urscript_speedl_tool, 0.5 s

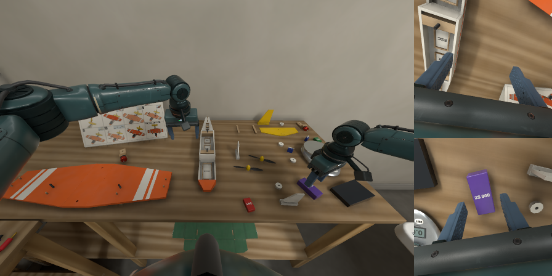R 387 433 308, 0 100 0, -92 0 -39, 52. L -90 346 460, -1 98 20, -100 0 -7, 88. Base. Head 0 38. Camera 494, 0 62 79, 100 0 0

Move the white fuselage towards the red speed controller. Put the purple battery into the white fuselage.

speedl(in_tool([0.000, 0.000, 0.000, 0.00, 0.00, 0.00]), a=5) # right
rq_move(135) # right
speedl(in_tool([-0.075, -0.170, 0.064, 0.03, -0.10, 0.14]), a=5) # left
rq_move(51) # left
set_base([0.000, 0.000, 0.000])
set_head([0.00, 0.00])
